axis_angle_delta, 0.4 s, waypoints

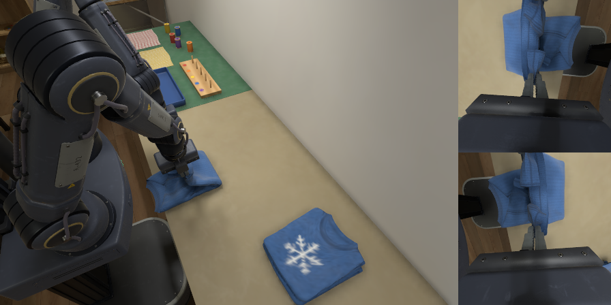R 348 -77 927, 10 15 -98, 99 0 10, 3. L 346 66 927, 10 -15 -98, -99 1 -11, 4. Base. Camera 281 -571 1559, 27 60 -75, 90 -43 -2

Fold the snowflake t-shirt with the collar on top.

right position: 1.6 -0.1 0.0; gripper: 0.1
left position: 1.6 0.0 0.0; rotation: -0.20 -0.97 0.15 0.1; gripper: 0.3
base: -1.3 0.0 0.0
